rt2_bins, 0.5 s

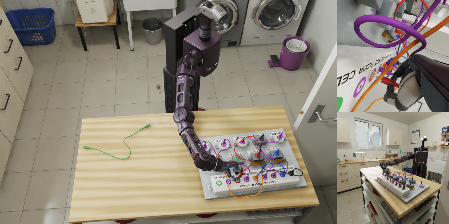R 655 -431 96, 90 -6 -42, 9 99 6, 2, tips 15 28 90, 15 47 92, 6 38 53, -9 36 47, -19 35 43. Base. Camera 882 -1085 1427, -44 42 -79, 71 70 -3

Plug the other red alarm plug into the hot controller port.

0 127 128 128 128 128 128 253 128 128 128 128 128 128 128 128 128 128 128 128 128 128 128 128 128 128
